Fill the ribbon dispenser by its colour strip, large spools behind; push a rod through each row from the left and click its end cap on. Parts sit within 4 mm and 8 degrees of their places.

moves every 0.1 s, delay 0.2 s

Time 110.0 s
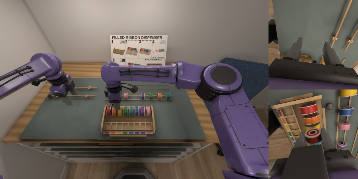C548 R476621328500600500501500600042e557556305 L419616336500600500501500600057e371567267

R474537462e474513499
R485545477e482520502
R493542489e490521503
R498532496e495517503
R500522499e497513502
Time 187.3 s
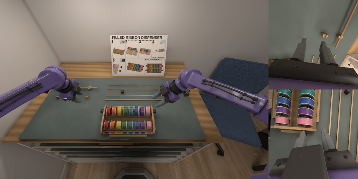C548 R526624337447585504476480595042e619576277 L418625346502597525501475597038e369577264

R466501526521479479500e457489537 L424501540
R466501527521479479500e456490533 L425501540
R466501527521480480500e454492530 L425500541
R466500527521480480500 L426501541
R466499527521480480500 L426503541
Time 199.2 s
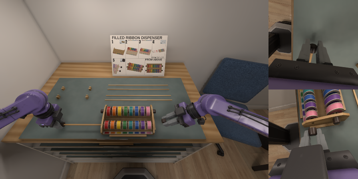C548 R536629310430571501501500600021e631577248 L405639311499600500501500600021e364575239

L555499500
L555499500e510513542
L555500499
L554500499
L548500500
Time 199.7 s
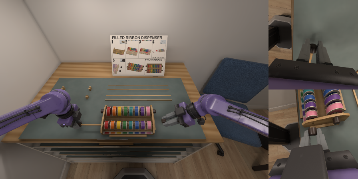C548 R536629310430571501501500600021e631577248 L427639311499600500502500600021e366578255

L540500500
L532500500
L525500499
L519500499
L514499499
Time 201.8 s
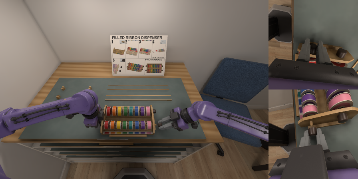C548 R533640309429570500501500600021e630579253 L452639310499600500502500600021e376583276

hold
R497500500
hold
hold
hold
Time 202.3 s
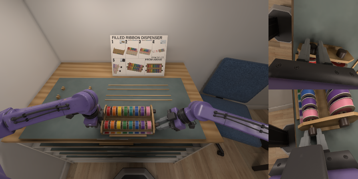C548 R529640310429571501501500600021e629580256 L452639310499600500502500600021e376583276

R500500500500500500510
hold
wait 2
R504499500
R511499500
R516499500
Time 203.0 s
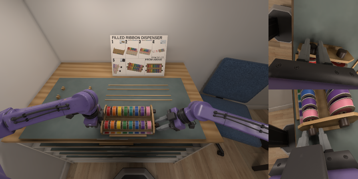C548 R529640310429571501501500600031e629580256 L452639310499600500502500600021e376583276

R517500499
R514500499
hold
hold
hold
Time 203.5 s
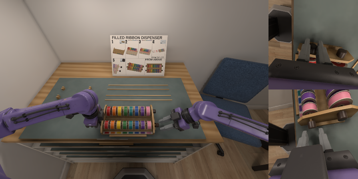C548 R534640309429570501501500600031e630579251 L452639310499600500502500600021e376583276

hold
R500500500500500500476
hold
hold
hold
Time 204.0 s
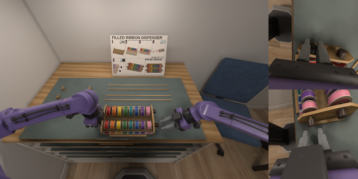C548 R535640309429571501501500600011e630579251 L452639310499600500502500600021e376583276

R498500500
R493500500
R489500500 L501500500
R488500500 L503500500
R488500500 L505500500
R488499500 L507499499
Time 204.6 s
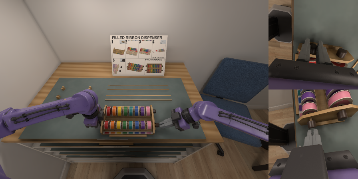C548 R534640309429571501501500600004e630579252 L452639310499600500502500600021e376583276

R490499499 L506499499
L507499499
R495500499 L504499499
R501500499 L500499499
R507500499 L498499499
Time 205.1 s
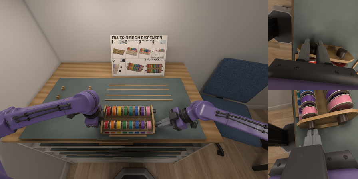C548 R531640310430571501501500600004e629579254 L453639310498600500502500600021e377583278

R513500499 L496499500
R517500500 Le497504495
R514500500 L495500500
R509500500
hold
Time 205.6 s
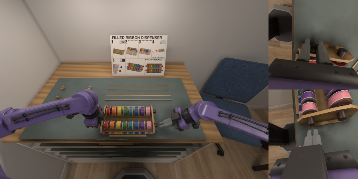C548 R534640309429570501501500600004e630579251 L452639310500600500502500600021e375583276

hold
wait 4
R497499500
hold
hold
R497499500
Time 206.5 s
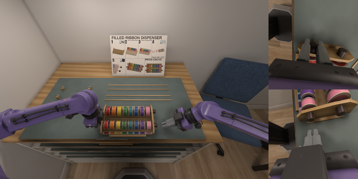C548 R537640309429570501501500600004e630579249 L452639310500600500502500600021e375584276

hold
hold
hold
L494501500500500501514
hold
hold
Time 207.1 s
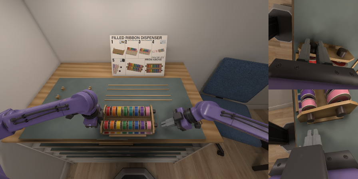C548 R536640309429570501501500600004e630579250 L452639310500600500502500600021e375584276

L498500500
R504496501500501498540 L497495501
R512486505500501495540 L488484502
R519475509500500490536 L474472505
R525464513500500486500 L460462510
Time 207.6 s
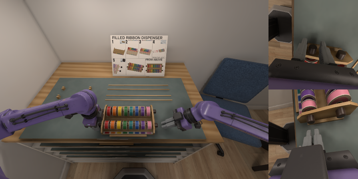C548 R537640310429571501501500600024e631579250 L451639310499600500502500600035e375584275

R530458517500500483500 L452458515500500500525
R533454519500500481500 L448458520
R532455518500500481500e498492512 L449461522
R528461516500500484500 L455467520
R521471512500500488500 L466475515
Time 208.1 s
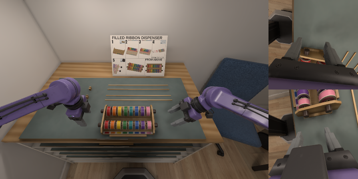C548 R547626315444583501502500600060e631575249 L436625315500600500502500600060e369577265

R513482507 L480485509
R506491503500500496500 L491493504
hold
hold
R500500500
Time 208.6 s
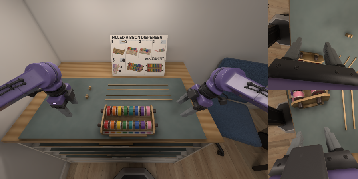C548 R555614319457590501502500600060e630573253 L424615321500600500502500600060e368574260

hold
hold
R501501500
R502501500
hold
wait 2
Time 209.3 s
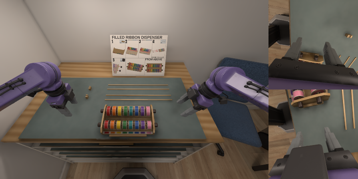C548 R555614319458591501502500600060e630572253 L423615321499600500502500600060e367574260

hold
hold
hold
hold
hold
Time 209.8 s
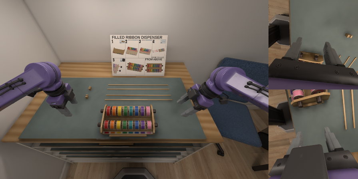C548 R555614319458591501502500600060e630572253 L423615321499600500502500600060e367574260

hold
hold
hold
hold
hold
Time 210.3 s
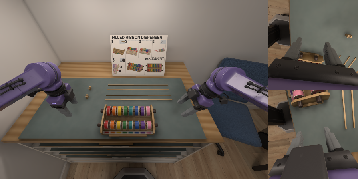C548 R555614319458591501502500600060e630572253 L423615321499600500502500600060e367574260

done
